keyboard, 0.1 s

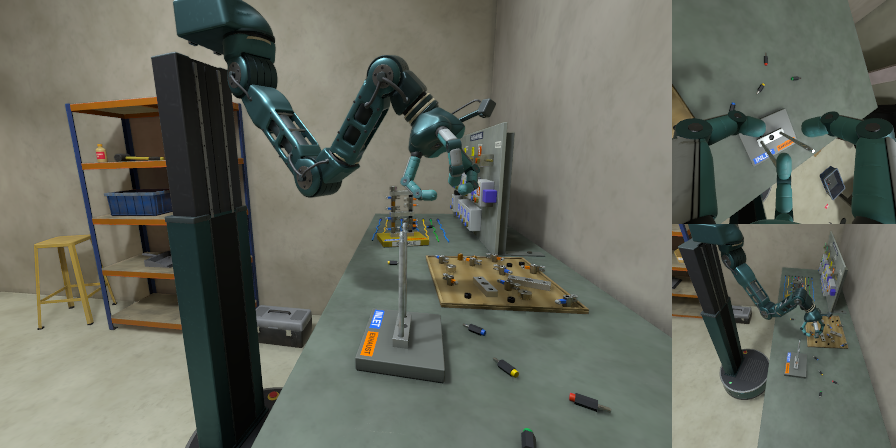R 189 65 527, 11 85 -51, -90 -13 -42, 45, tips 0 -31 136, 26 15 137, -27 15 137. Base. Camera 342, -1 20 98, 100 3 0

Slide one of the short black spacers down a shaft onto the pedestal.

> d13 f6 w4 k3 q6 j2
